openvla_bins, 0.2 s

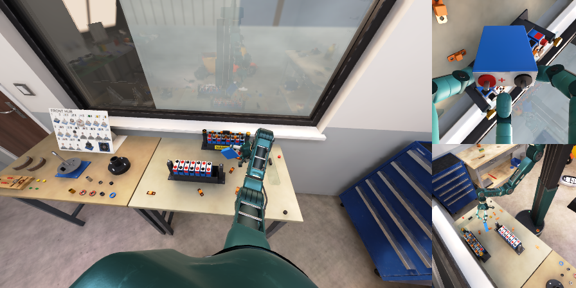R 133 26 822, -36 -5 93, -25 -96 -15, 48, tips 0 -44 152, 41 24 152, -5 3 141. Base. Head 34 46. Camera 1651, 0 -70 -72

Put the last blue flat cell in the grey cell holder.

101 120 112 146 97 55 58 128 128 128 128 128 128 128 128 128 128 128 128 128 128
